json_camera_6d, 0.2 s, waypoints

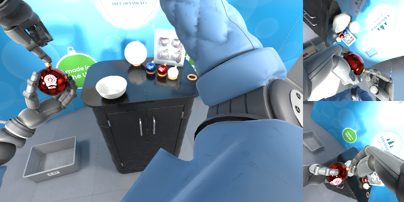R -281 -118 398, 24 64 73, -47 -58 67, 0, tips 17 41 123, 24 51 124, 6 45 64, -14 43 57. L -279 -63 421, 38 -89 -25, -41 8 -91, 67, tips 17 -7 123, 28 -90 125, 6 -91 124, -16 -84 121. Head -54 44. Camera 1473, 0 -72 -70
{"right": {"position": [-0.281, -0.118, 0.398], "rotation": [-0.852, 0.499, -0.161, -0.466, -0.580, 0.668], "gripper": 0.000, "thumb": [0.017, 0.041, 0.123], "index": [0.024, 0.051, 0.124], "middle": [0.006, 0.045, 0.064], "ring": [-0.014, 0.043, 0.057]}, "left": {"position": [-0.279, -0.063, 0.421], "rotation": [-0.828, -0.448, 0.337, -0.412, 0.078, -0.908], "gripper": 0.067, "thumb": [0.017, -0.007, 0.123], "index": [0.028, -0.090, 0.125], "middle": [0.006, -0.091, 0.124], "ring": [-0.016, -0.084, 0.121]}, "head": [-0.938, 0.766]}

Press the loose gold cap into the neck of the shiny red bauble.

{"right": {"position": [-0.280, -0.117, 0.400], "rotation": [-0.871, 0.441, -0.216, -0.451, -0.546, 0.706], "gripper": 0.000, "thumb": [0.020, 0.050, 0.120], "index": [0.023, 0.042, 0.121], "middle": [0.006, 0.044, 0.064], "ring": [-0.013, 0.043, 0.057]}, "left": {"position": [-0.279, -0.063, 0.421], "rotation": [-0.828, -0.448, 0.337, -0.412, 0.079, -0.908], "gripper": 0.052, "thumb": [0.021, -0.046, 0.115], "index": [0.026, -0.064, 0.123], "middle": [0.005, -0.076, 0.122], "ring": [-0.016, -0.084, 0.121]}, "head": [-0.938, 0.766]}
